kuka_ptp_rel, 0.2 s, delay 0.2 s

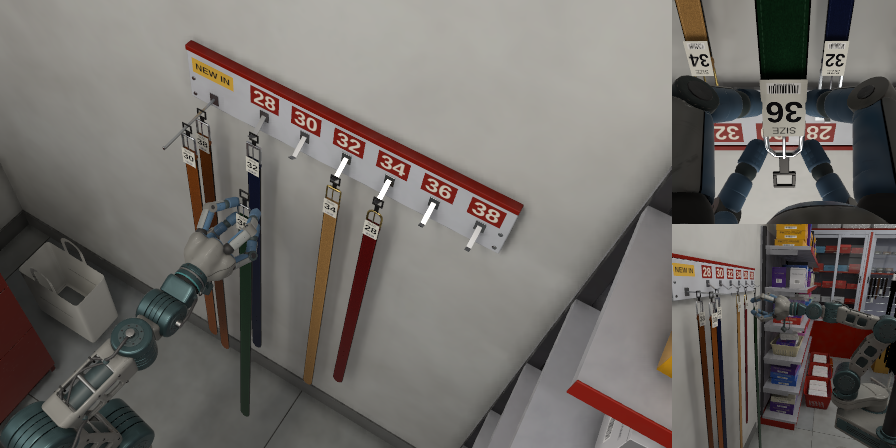R joints -60 40 -33 121 -10 1 -45, 529 344 1265, 87 50 0, -35 61 71, 50, tips 0 -33 155, 33 0 156, 0 36 157, -35 0 156. Torso joints 473. Base. Camera 201 -415 2443, 34 46 -82, 87 -49 9

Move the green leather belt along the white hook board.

PTP_REL {A1 7.84, A2 0.58, A3 3.83, A4 -2.97, A5 -8.42, A6 -0.83, A7 -0.29}
GRIP(34.7)
SET_middle({middle_x -1.0, middle_y 0.0, middle_z 0.0})
SET_torso({t1 -0.8})
